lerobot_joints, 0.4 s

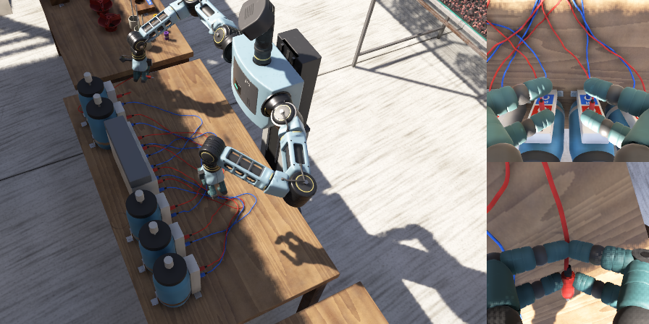R joints 35 92 -56 99 -92 69 -51, 377 -501 80, 0 0 -100, -51 -86 0, 0, tips 19 -5 107, 19 6 108, -19 11 107, -19 -11 107. L joints 61 73 -48 125 -89 106 139, 382 288 244, 0 0 -100, 0 100 0, 26, tips 19 21 109, 19 -21 109, -19 -21 109, -19 21 109. Torso joints 723. Base. Camera 755 1122 1626, -30 -52 -80, -89 45 5
{"right_j1.pos": 34.7, "right_j2.pos": 92.2, "right_j3.pos": -55.5, "right_j4.pos": 99.3, "right_j5.pos": -91.9, "right_j6.pos": 69.1, "right_j7.pos": -51.1, "right_grip.pos": 0, "right_thumb_x.pos": 18.6, "right_thumb_y.pos": -4.6, "right_thumb_z.pos": 107.2, "right_index_x.pos": 18.6, "right_index_y.pos": 5.9, "right_index_z.pos": 107.5, "right_middle_x.pos": -18.6, "right_middle_y.pos": 11.2, "right_middle_z.pos": 107.2, "right_ring_x.pos": -18.6, "right_ring_y.pos": -11.4, "right_ring_z.pos": 107.2, "left_j1.pos": 60.8, "left_j2.pos": 72.7, "left_j3.pos": -47.9, "left_j4.pos": 125.0, "left_j5.pos": -89.1, "left_j6.pos": 106.2, "left_j7.pos": 139.4, "left_grip.pos": 24, "left_thumb_x.pos": 18.6, "left_thumb_y.pos": 21.2, "left_thumb_z.pos": 109.2, "left_index_x.pos": 18.6, "left_index_y.pos": -21.3, "left_index_z.pos": 109.4, "left_middle_x.pos": -18.6, "left_middle_y.pos": -21.1, "left_middle_z.pos": 109.4, "left_ring_x.pos": -18.6, "left_ring_y.pos": 21.0, "left_ring_z.pos": 109.4, "t1.pos": 723.5, "forward.pos": 0.0, "left.pos": 0.0, "turn_left.pos": 0.0}

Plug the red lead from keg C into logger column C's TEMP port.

{"right_j1.pos": 38.3, "right_j2.pos": 85.2, "right_j3.pos": -51.5, "right_j4.pos": 114.8, "right_j5.pos": -98.4, "right_j6.pos": 79.5, "right_j7.pos": 11.7, "right_grip.pos": 0, "right_thumb_x.pos": 18.6, "right_thumb_y.pos": 7.0, "right_thumb_z.pos": 96.0, "right_index_x.pos": 18.6, "right_index_y.pos": -12.8, "right_index_z.pos": 88.9, "right_middle_x.pos": -18.6, "right_middle_y.pos": -7.7, "right_middle_z.pos": 89.6, "right_ring_x.pos": -18.6, "right_ring_y.pos": 7.3, "right_ring_z.pos": 89.6, "left_j1.pos": 60.7, "left_j2.pos": 72.7, "left_j3.pos": -47.9, "left_j4.pos": 125.0, "left_j5.pos": -89.1, "left_j6.pos": 106.1, "left_j7.pos": 139.4, "left_grip.pos": 23, "left_thumb_x.pos": 18.6, "left_thumb_y.pos": 20.9, "left_thumb_z.pos": 109.7, "left_index_x.pos": 18.6, "left_index_y.pos": -22.1, "left_index_z.pos": 109.2, "left_middle_x.pos": -18.6, "left_middle_y.pos": -21.3, "left_middle_z.pos": 109.6, "left_ring_x.pos": -18.6, "left_ring_y.pos": 21.3, "left_ring_z.pos": 109.6, "t1.pos": 723.7, "forward.pos": 0.0, "left.pos": 0.0, "turn_left.pos": 0.0}
